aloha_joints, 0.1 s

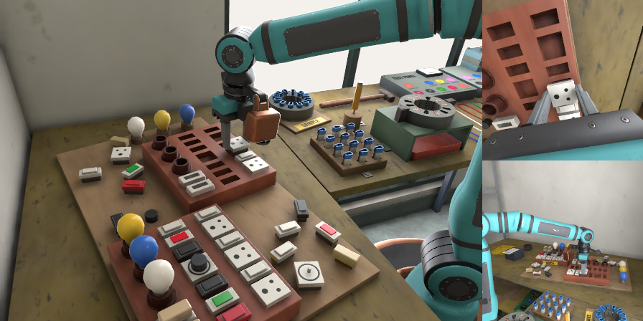R joints 32 -2 110 0 71 -141, 540 -300 81, 0 0 -100, -95 -31 0, 47. Base. Camera 747 477 568, -23 -80 -56, -97 26 3
[0.561, -0.031, 1.920, 0.001, 1.246, -2.452, 0.42, 0.000, 0.000, 0.000]

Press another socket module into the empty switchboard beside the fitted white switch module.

[0.562, -0.029, 1.926, 0.001, 1.238, -2.453, 0.32, 0.000, 0.000, 0.000]
